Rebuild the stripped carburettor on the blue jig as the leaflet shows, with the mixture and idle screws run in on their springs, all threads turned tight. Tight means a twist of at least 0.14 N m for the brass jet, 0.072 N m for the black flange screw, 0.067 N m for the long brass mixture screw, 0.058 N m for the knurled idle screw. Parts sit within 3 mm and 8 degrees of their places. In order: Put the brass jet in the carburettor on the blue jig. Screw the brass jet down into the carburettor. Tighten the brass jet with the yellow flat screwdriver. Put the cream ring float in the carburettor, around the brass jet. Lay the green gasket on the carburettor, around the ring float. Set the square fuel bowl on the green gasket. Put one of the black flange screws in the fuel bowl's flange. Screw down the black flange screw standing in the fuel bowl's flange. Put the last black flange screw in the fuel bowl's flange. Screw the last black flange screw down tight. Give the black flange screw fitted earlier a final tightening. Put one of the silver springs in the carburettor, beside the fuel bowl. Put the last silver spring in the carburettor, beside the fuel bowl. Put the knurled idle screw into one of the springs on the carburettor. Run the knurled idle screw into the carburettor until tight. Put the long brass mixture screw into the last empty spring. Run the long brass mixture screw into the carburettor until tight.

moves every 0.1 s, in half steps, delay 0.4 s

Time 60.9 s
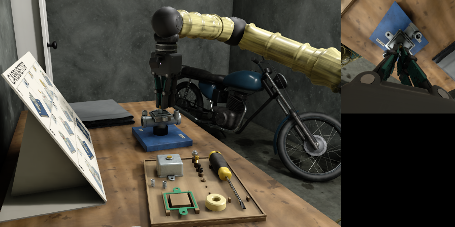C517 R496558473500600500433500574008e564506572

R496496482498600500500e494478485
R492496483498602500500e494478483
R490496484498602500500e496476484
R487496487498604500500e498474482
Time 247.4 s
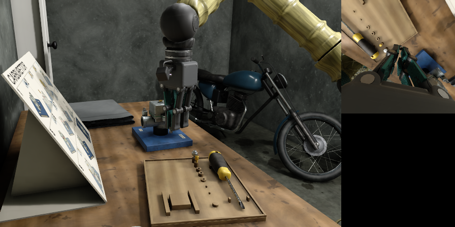C517 R503557431500600499431501572008e560460527

R511482606
R508494593502502500500
R507506574
R505520546
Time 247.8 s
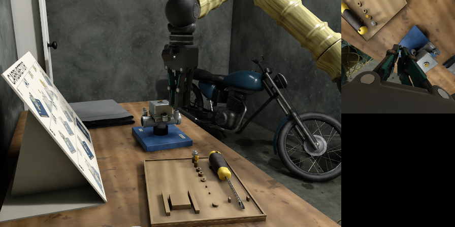C517 R506550455500600499431501572008e572462548

R501530520
R499534504
R500532500
R500518500
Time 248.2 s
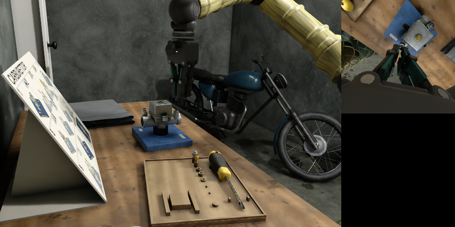C517 R508550474500600499432501573008e583467564

hold
R501498498
hold
hold
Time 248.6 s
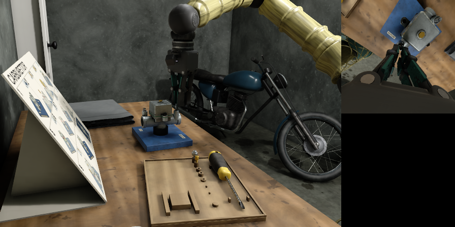C517 R508557475500600500432500573008e582470566

hold
R500500500
hold
R500506500
R500510500
R500512498
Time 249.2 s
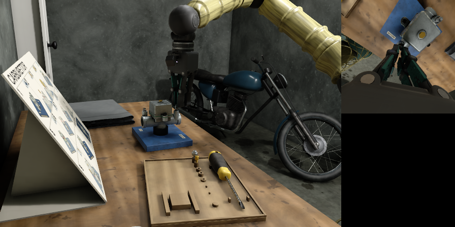C517 R508557475500600500432500573008e582470566

R500514498
R500514500500500498500
R500514500
hold
